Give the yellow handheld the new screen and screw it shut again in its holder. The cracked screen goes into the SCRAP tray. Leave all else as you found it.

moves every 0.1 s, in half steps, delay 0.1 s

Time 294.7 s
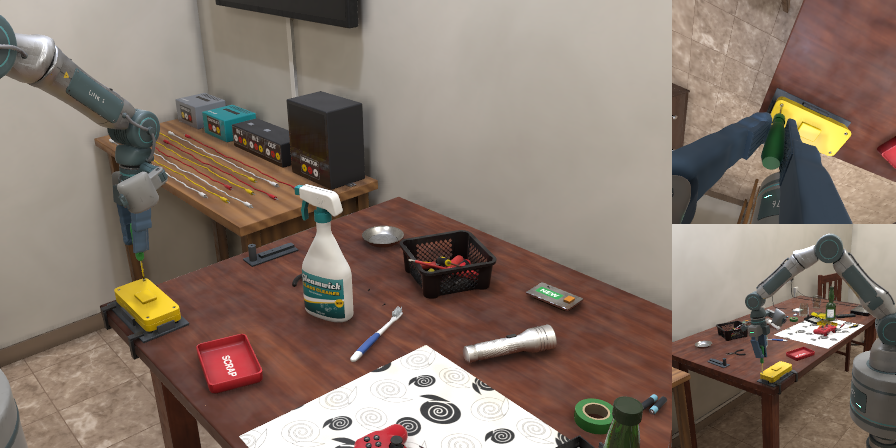C525 R390666588490599493570502429017e359547525

R496482499
hold
hold
hold
R497488497500530500500
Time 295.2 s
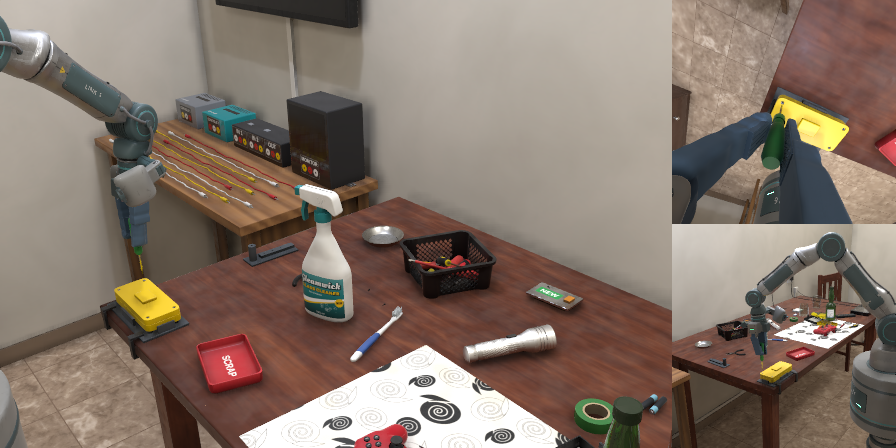C525 R389663588490599493570502428017e358545523

R495482497500562500500
R492482496500590500500
R490492495500606500500
R490496495500616500500
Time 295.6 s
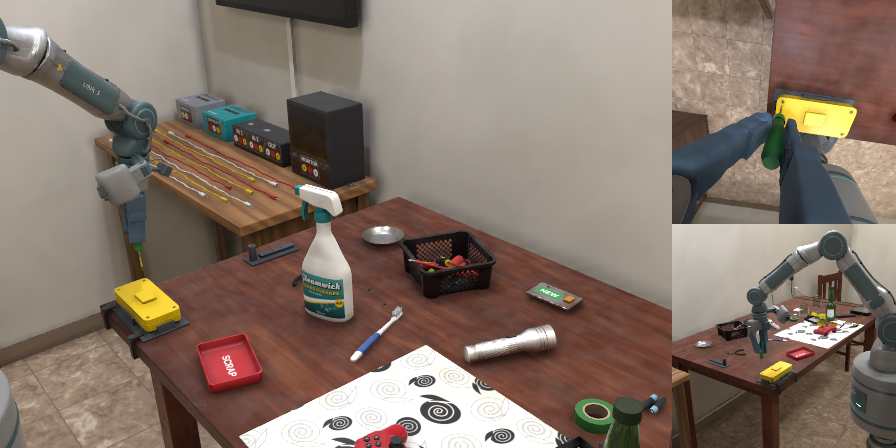C525 R389661588489599497539502408017e358544521

R490496495501618502500
R491494497501618502500
R492494496500618500500
R492496494500618500500
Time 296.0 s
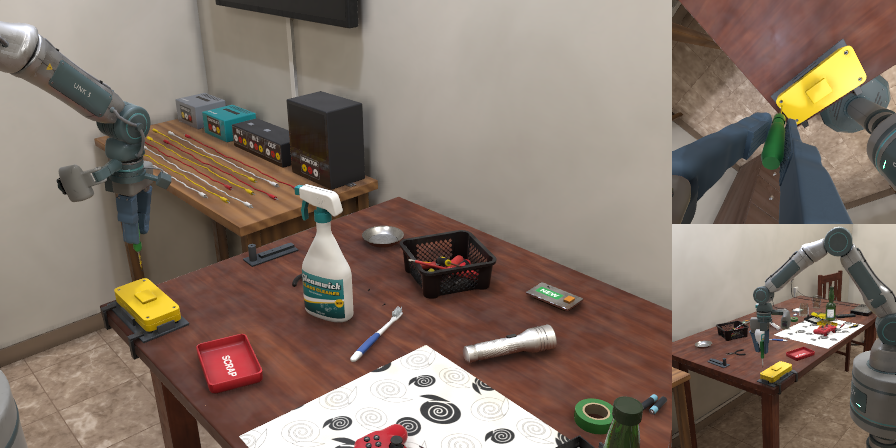C525 R387661587489599506459502409017e356540516

R492496494500618500500
R492496494500618500500
R492494494500618500500
R491496492500618500500
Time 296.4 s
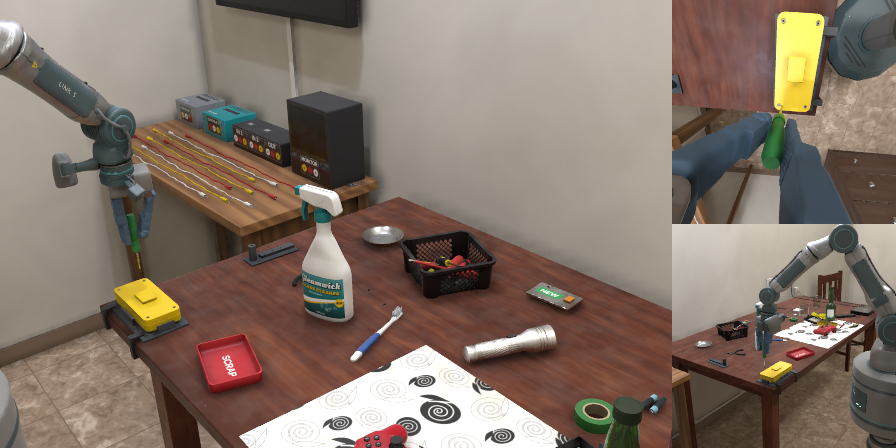C525 R386660587497599512405501468017e353537513

R493494492502618499500
R493496492502618499500
R493496492500618500500
R491496492500620500500
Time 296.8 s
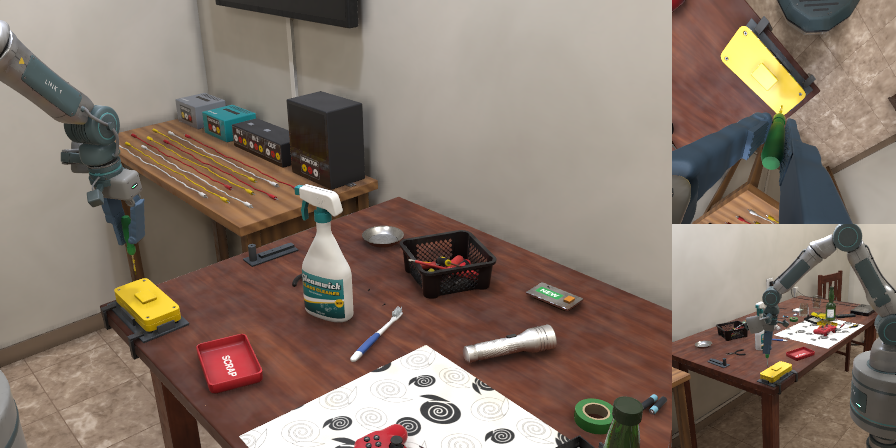C525 R385660585506599511408501539017e349536512

R491496492499620498500
R491496490499620498500
R491496490499618498500
R491496490500618500500
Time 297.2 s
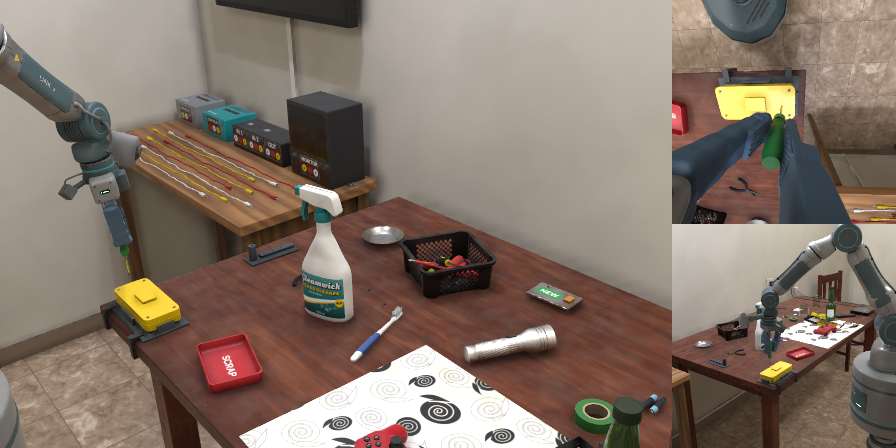C525 R383660584512599502478501597017e347537514

R491494490500620500500
R491496490500620500500
R489496491499618498500
R489496491499618498500
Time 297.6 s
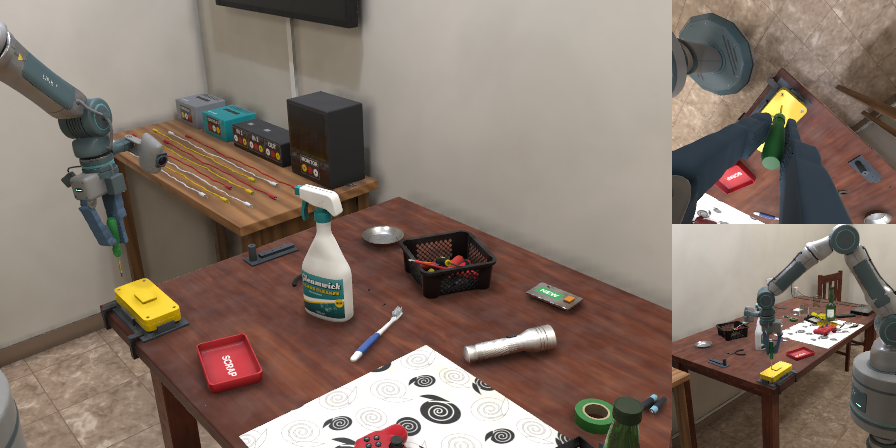C525 R382659582509599493558501582017e348538516

R487498492500614500500
R490516495500588500500
R494532496500558500500
R497528497498528501500
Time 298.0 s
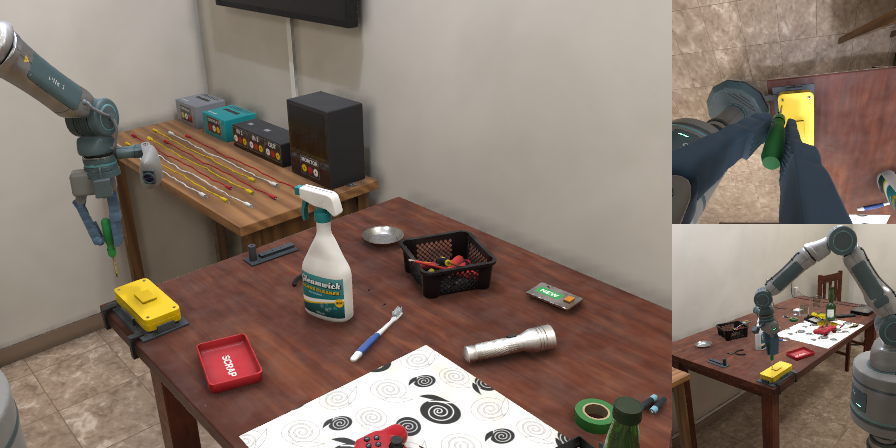C525 R379660581502599489598501520017e349539518

hold
R497496499
R497496499502500499500
hold
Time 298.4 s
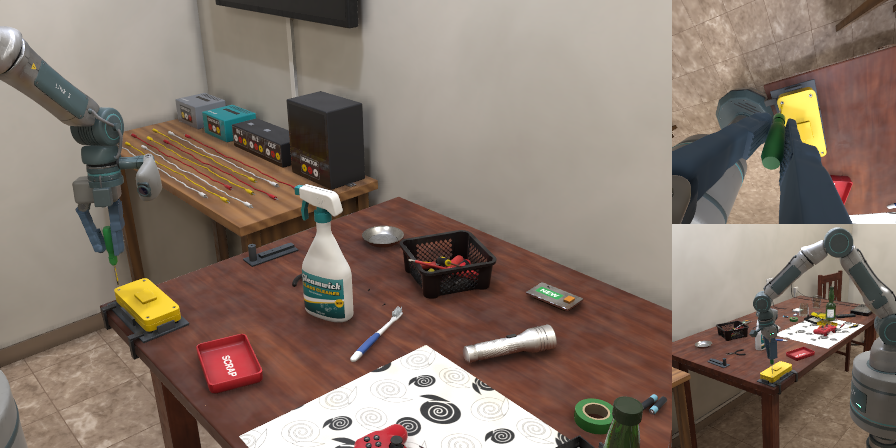C525 R379664581500599488600501507017e350541520

hold
hold
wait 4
R498508501500452500500
R497516505500412500500
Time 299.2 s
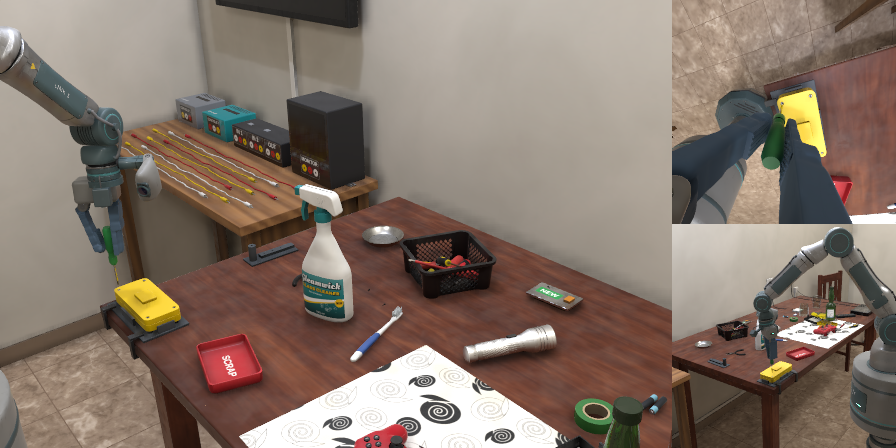C525 R379664581500599488600501509017e350541520

R497516505500426500500
R498508501502470499500
R499504498
R499504496
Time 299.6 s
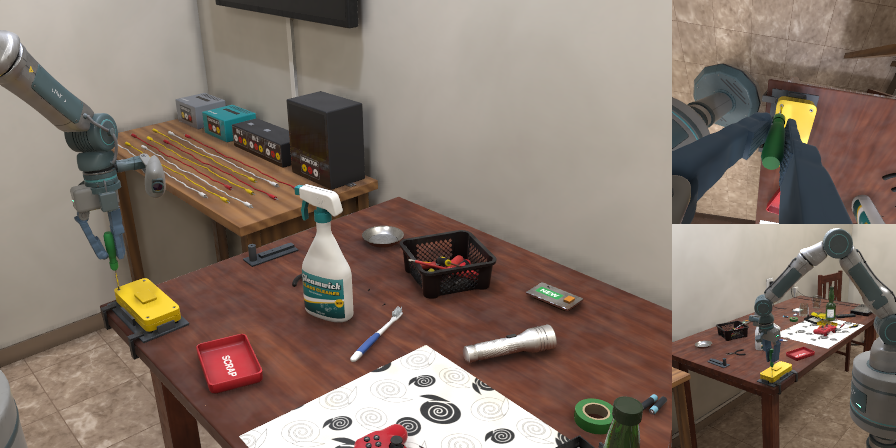C525 R379667582505599489587501549017e349542522

hold
hold
hold
R496500501500452500500
R496500506500404500500
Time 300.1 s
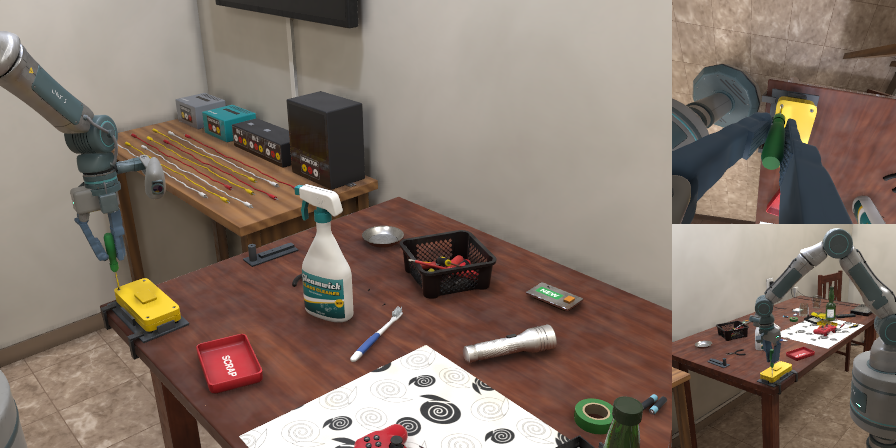C525 R379668582505599490587501548017e350542522

R493500504500380500500
R491500505500378500500
R490500501501378502500
R490498501501378502500
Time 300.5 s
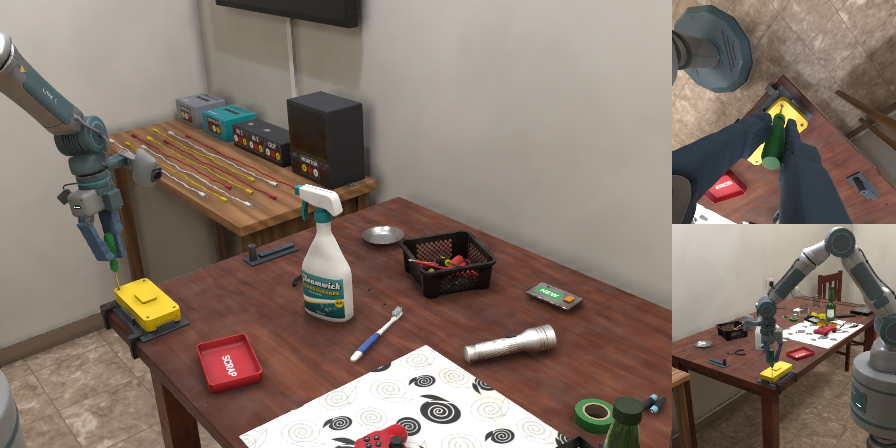C525 R378668583511599495533501595017e347540520

R491498499501380502500
R491498497500380500500
R490500495500380500500
R491500492500382500500
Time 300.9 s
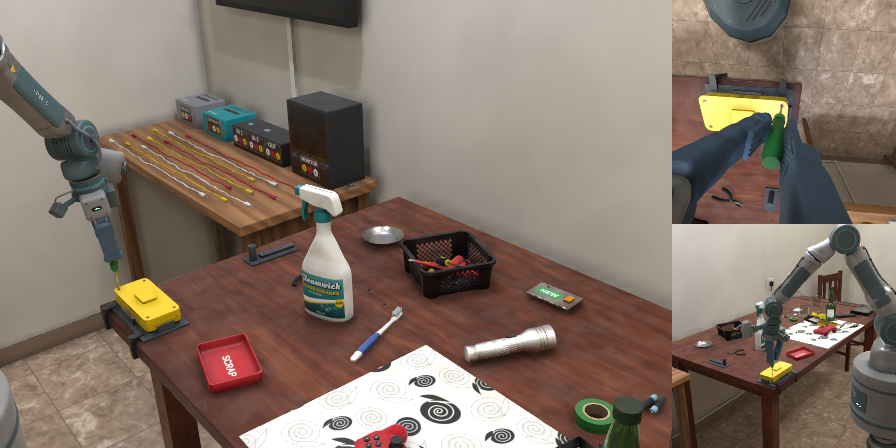C525 R377668584511599505450501587017e346538516

R493498492498384501500
R495500491498386501500
R497500490498386501500
R499500490499384498500
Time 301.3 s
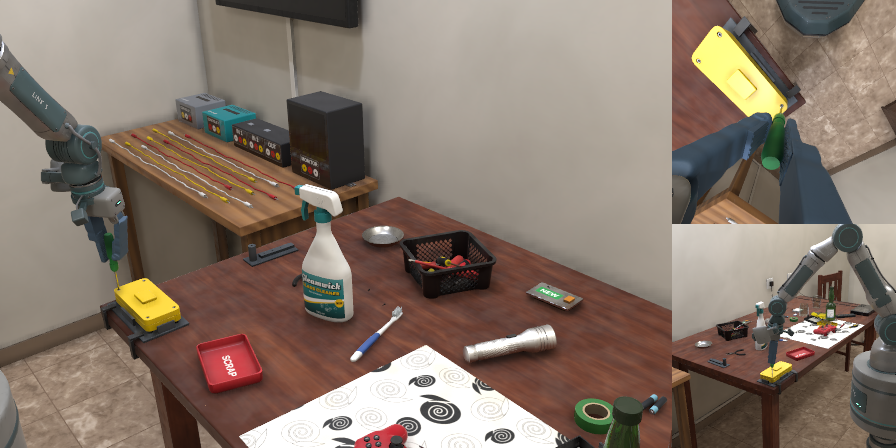C525 R375668583504599512403501523017e347536513

R499500490499382498500
R501500489499380498500
R503500491499380498500
R505500490499378498500
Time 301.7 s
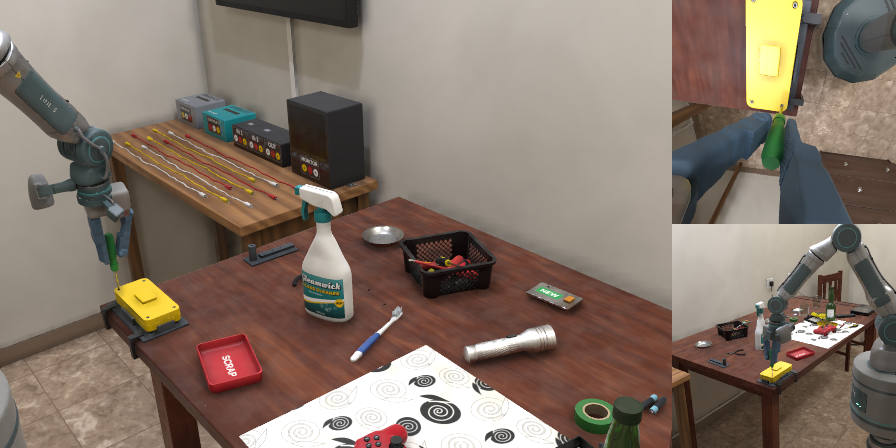C525 R375668581494599511417501444017e350537513

R506500492499378498500
R506500494499378498500
R507500496499378498500
R508500498499378498500
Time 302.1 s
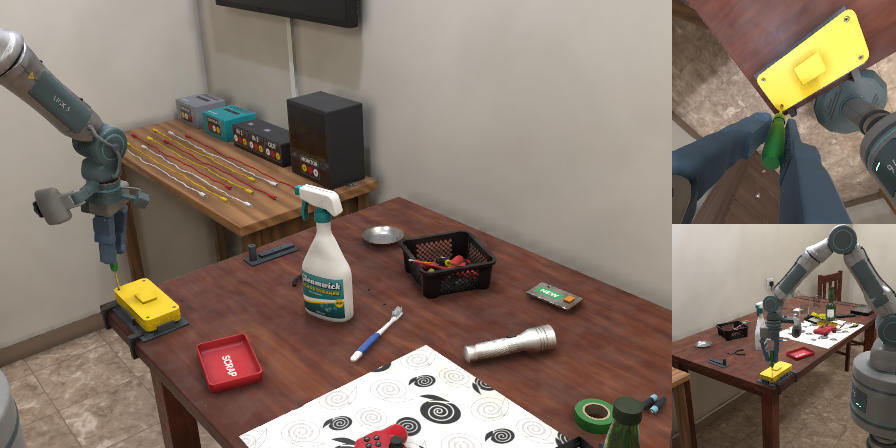C525 R376668579488599503488502401017e353539515

R508500499501378497500
R507498502501380497500
R504494501501420497500
R500486500499478498500
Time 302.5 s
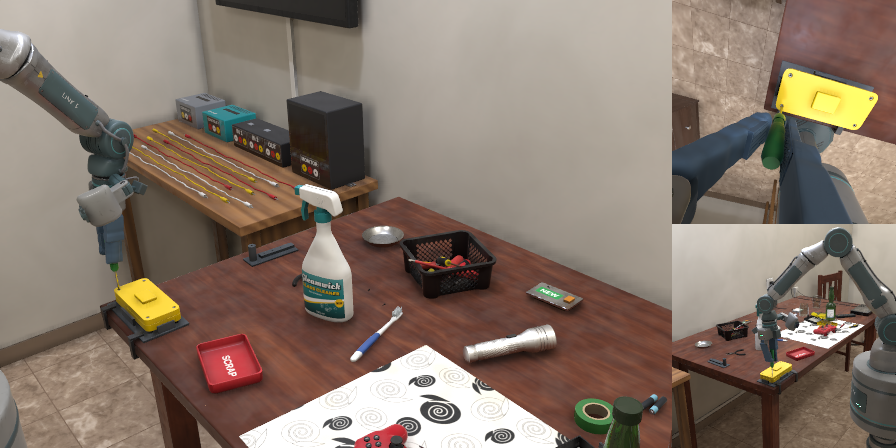C525 R378668580489599493566502425017e354541519

R497484497502544499500
R492486496502592499500
R490492495500618500500
R489492497498622501500
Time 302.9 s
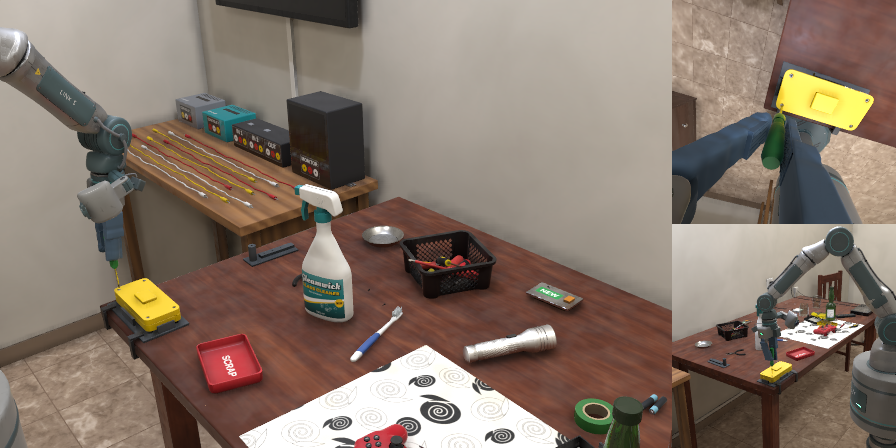C525 R378666579490599496552502415017e353540517

R490494501499622503500
R490494503501622502500
R490494503500624500500
R491494505500624500500
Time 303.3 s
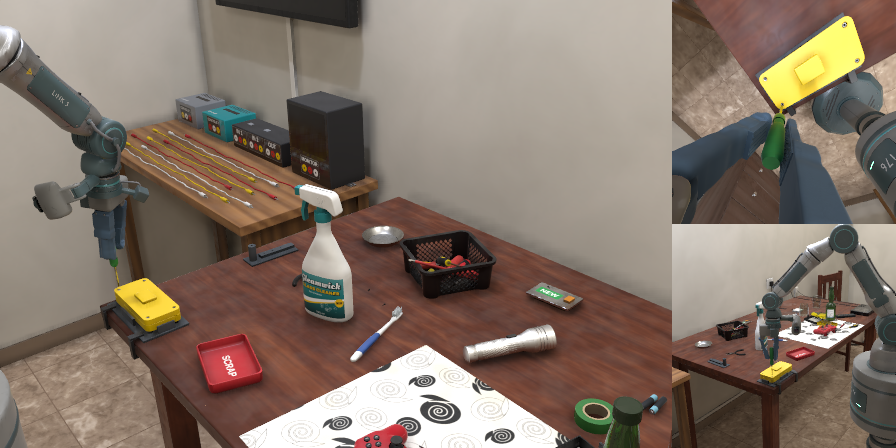C525 R376665580489599505469501405017e352537513

R492494507500622500500
R496496506500620500500
R497496505500618500500
R500496506502618499500
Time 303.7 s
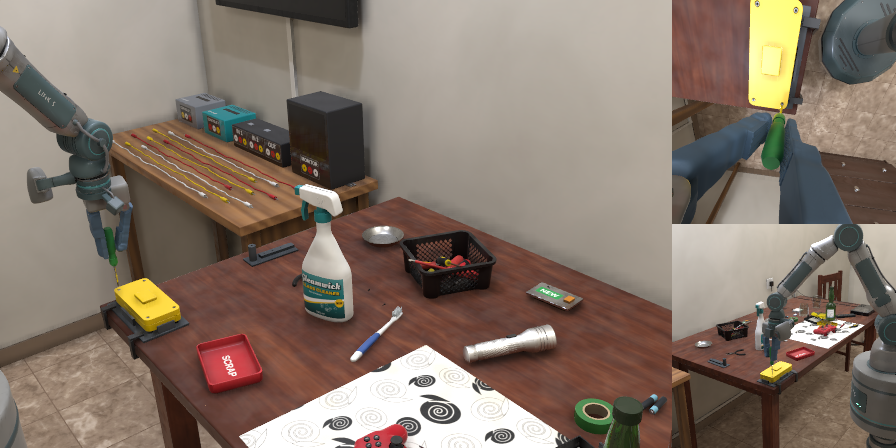C525 R375665581496599511408501461017e348535511

R501496508502618499500
R502498506502618499500
R504498505500620500500
R508498504499622498500
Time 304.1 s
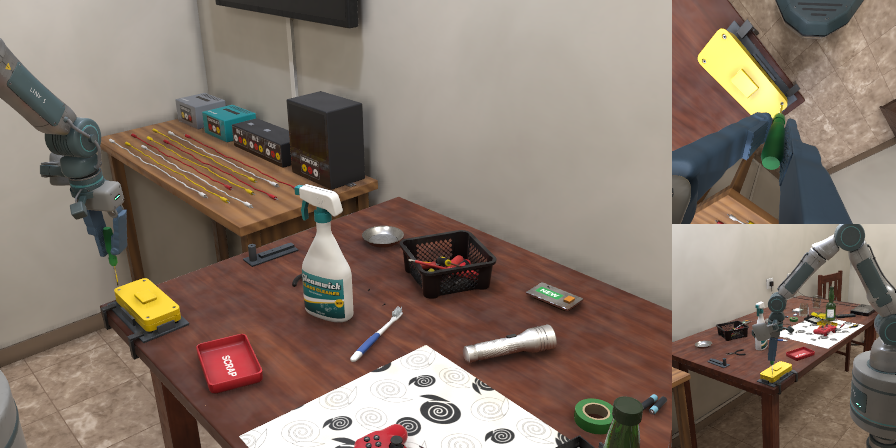C525 R375665583506599511409501542017e346535512

R507496502499624498500
R506498500499626498500
R508498498500626500500
R509498495500624500500
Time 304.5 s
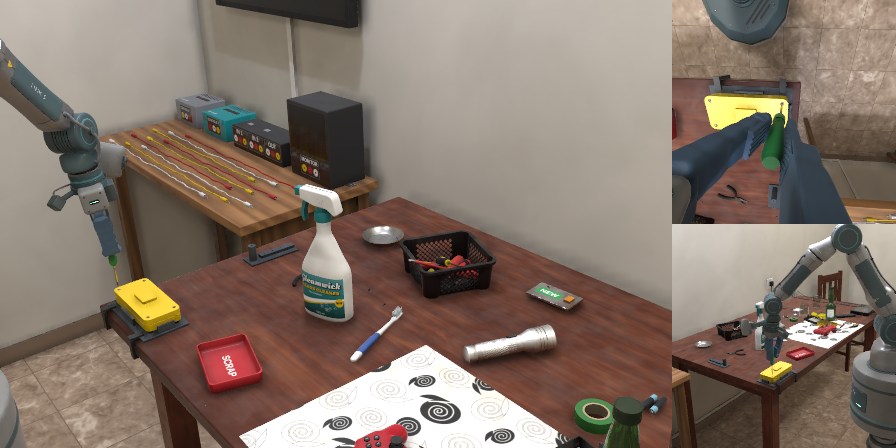C525 R377665584512599502473501596017e345537516

R508496493499624498500
R506496492499624498500
R504498492499624498500
R503498489500624500500
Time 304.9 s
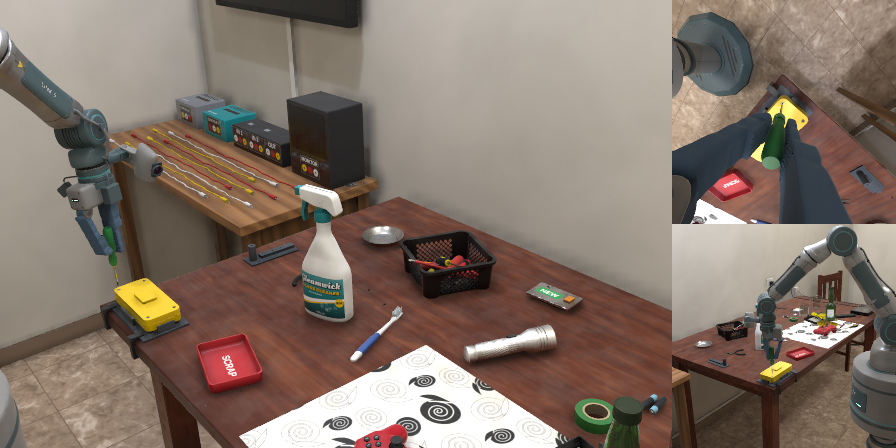C525 R379664583509599493557501582017e347540519

R501498491500602500500
R500496494500558500500
hold
hold
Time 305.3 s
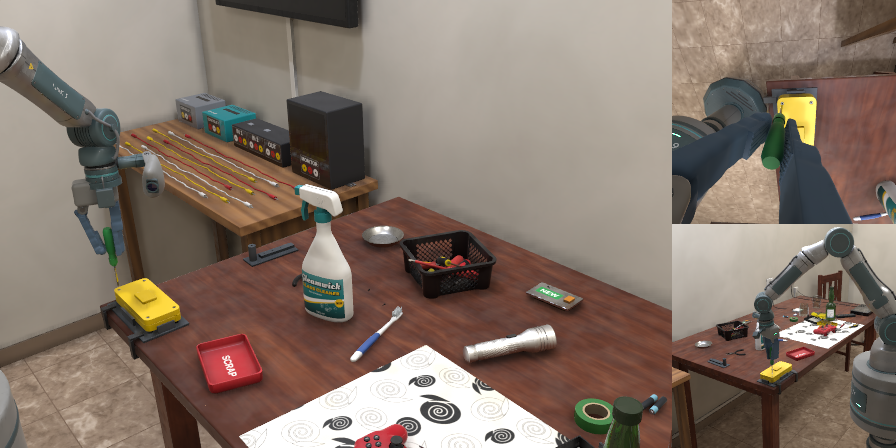C525 R379665581502599489596501528017e350541520

R497498499
R497498499500500500500
hold
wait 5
R499504498500504500500
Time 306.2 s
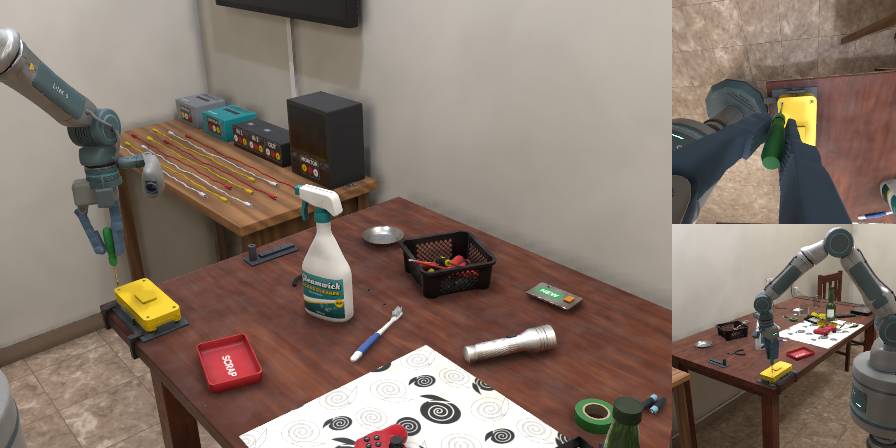C525 R379665581502599488596501527017e350541520

R499512498
R499512498500504500500
R497508499
R497504499
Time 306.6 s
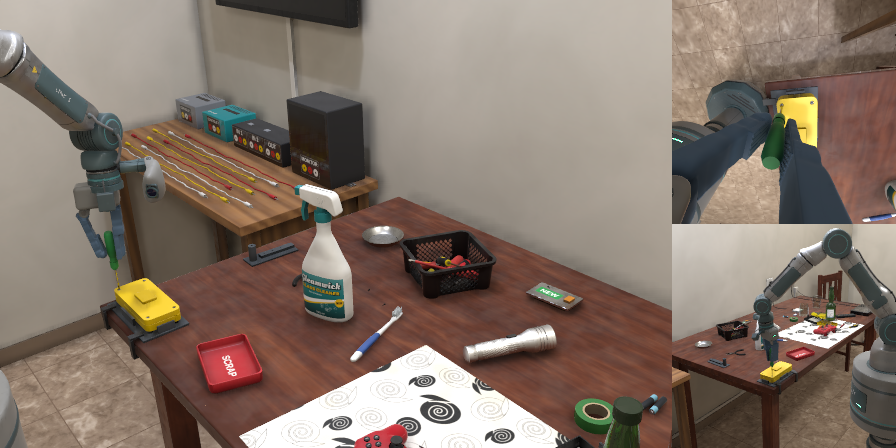C525 R379667582501599488597502525017e351542521

R497504497
hold
hold
R498500501500450500500
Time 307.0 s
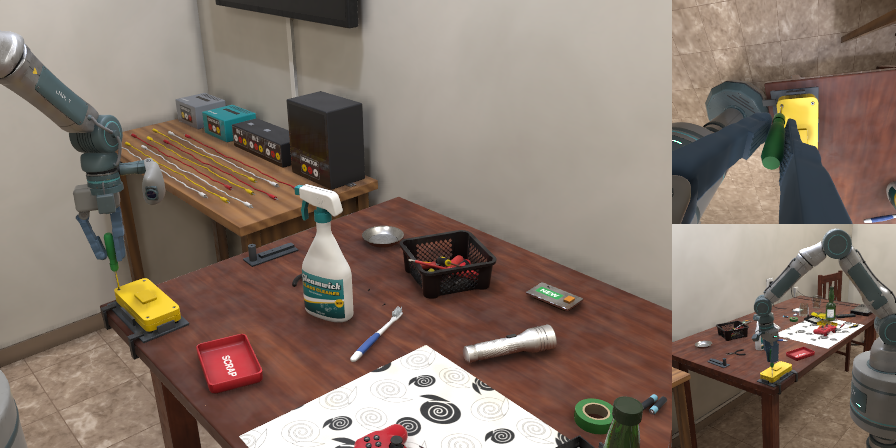C525 R379668581502599488597501525017e351542522

R497500505500400500500
R494500506500374500500
R494500506500372500500
R491500505500372500500
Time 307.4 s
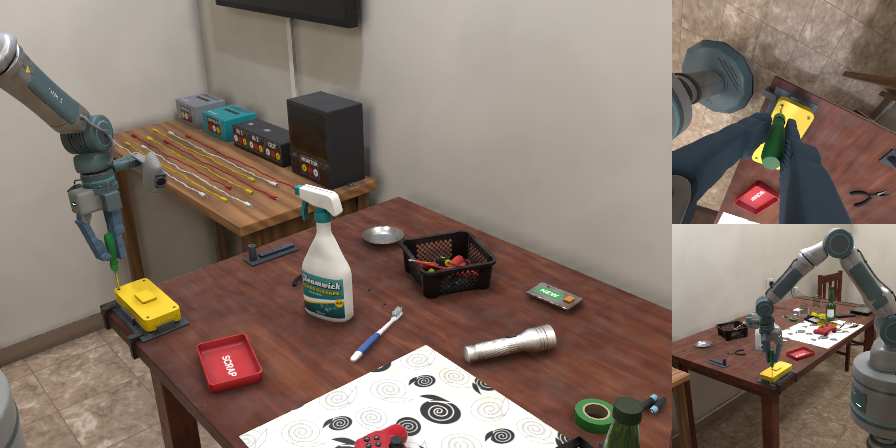C525 R379668583509599491562501579017e349541521

R490500501501372502500
R489500499501372502500
R489500497501374502500
R491500497500376500500
